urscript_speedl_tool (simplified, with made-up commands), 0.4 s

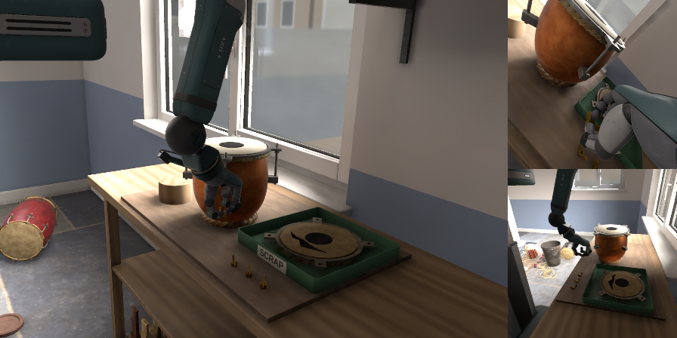R -51 390 881, 0 100 0, 70 0 71, 2, tips 18 34 106, 19 57 108, 7 45 63. Camera 1274, 1 30 96, 100 -4 0

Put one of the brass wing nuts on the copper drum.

speedl(in_tool([0.013, 0.013, -0.258, -0.01, 0.00, -0.03]), a=5)
rq_move(255)
set_thumb([0.000, 0.000, 0.000])
set_index([0.000, 0.000, 0.000])
set_middle([0.000, 0.000, 0.000])
